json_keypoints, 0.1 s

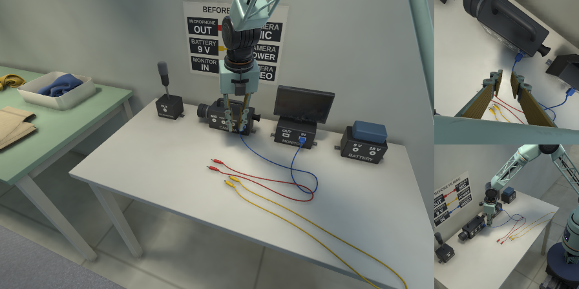R 822 26 120, 10 -2 -99, -22 -97 0, 27. Base. Camera 162 279 631, 73 -20 -66, -28 -96 -3
{"arm": {"points": [810.3, 28.4, 239.5, 827.4, 48.8, 120.2, 816.9, 3.1, 120.1]}, "base": [0.0, 0.0, 0.000]}

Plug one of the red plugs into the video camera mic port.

{"arm": {"points": [789.2, 47.4, 237.9, 797.7, 71.9, 118.4, 801.8, 25.2, 118.3]}}
